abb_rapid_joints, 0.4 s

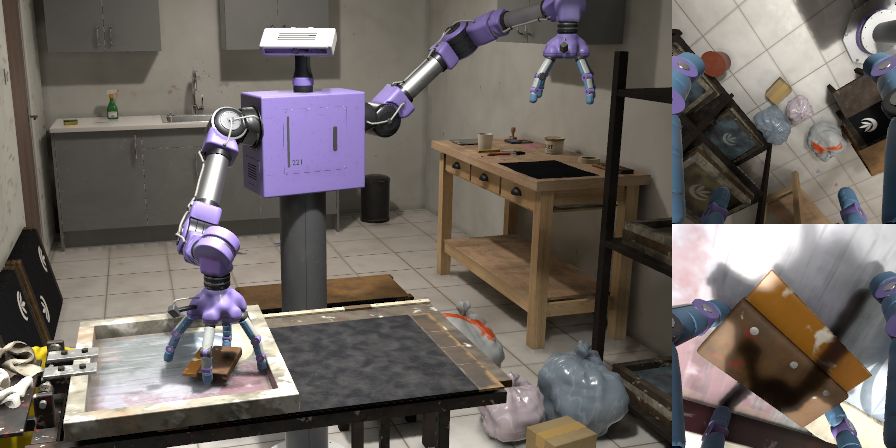R joints 33 25 72 72 -138 -104, 627 -492 40, -3 -3 -100, -85 53 1, 143, tips 0 -83 180, 115 0 177, -1 80 180, -105 -4 181. L joints 1 131 71 -98 130 -151, 433 662 578, 0 0 -100, 0 -100 0, 195, tips 0 110 179, 110 0 179, 0 -110 179, -110 0 179. Camera 2273 -980 795, -87 42 -25, 44 90 -1
T_ROB_R: MoveAbsJ [32.6,25.3,72.3,72.0,-137.6,-103.9], vmax, fine, tool0;
T_ROB_R: g_MoveTo 143.0;
T_ROB_R: Set_thumb [0.0,-82.5,179.6];
T_ROB_R: Set_index [115.3,0.0,176.8];
T_ROB_R: Set_middle [-0.8,80.1,179.9];
T_ROB_R: Set_ring [-104.7,-3.6,181.0];
T_ROB_L: MoveAbsJ [0.9,130.8,71.1,-97.8,129.5,-151.3], vmax, fine, tool0;
T_ROB_L: g_MoveTo 195.4;
T_ROB_L: Set_thumb [0.0,109.8,178.8];
T_ROB_L: Set_index [109.9,0.0,178.8];
T_ROB_L: Set_middle [0.0,-109.9,178.8];
T_ROB_L: Set_ring [-109.9,0.0,178.8];

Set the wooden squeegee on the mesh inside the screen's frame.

T_ROB_R: MoveAbsJ [32.0,27.6,72.8,72.4,-136.2,-106.4], vmax, fine, tool0;
T_ROB_R: g_MoveTo 128.4;
T_ROB_R: Set_thumb [0.0,-52.1,176.2];
T_ROB_R: Set_index [115.4,0.0,176.7];
T_ROB_R: Set_middle [-0.1,36.0,172.4];
T_ROB_R: Set_ring [-115.6,0.1,176.7];
